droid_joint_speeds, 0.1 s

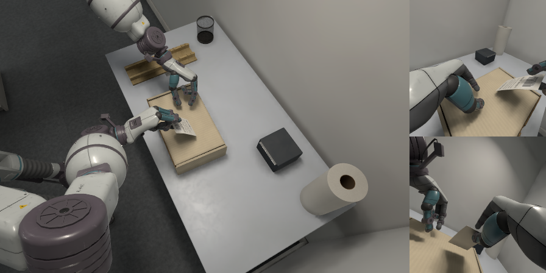R joints -52 138 34 135 -12 -93 130, 659 -192 215, 74 -9 -67, 67 -6 74, 5, tips 21 40 153, 24 76 155, 9 55 93. L joints 127 20 -142 93 32 6 127, 744 -77 138, -26 -53 -81, -92 40 3, 12, tips 21 -35 153, 23 -81 155, 9 -54 93. Torso joints 519. Base. Camera 573 -627 992, 19 39 -90, 90 -43 0

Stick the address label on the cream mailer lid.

[-0.04, 0.18, 0.13, -0.38, 0.08, 0.08, 0.11, 0.96, 0.000, 0.000, 0.000, 0.000, 0.000, 0.000, 0.000, 0.000, 0.000, 0.11, 0.01, -0.02, 0.04, 0.01, 0.01, 0.02, 0.90, 0.000, 0.000, 0.000, 0.000, 0.000, 0.000, 0.000, 0.000, 0.000, -0.018, 0.000, 0.000, 0.00]
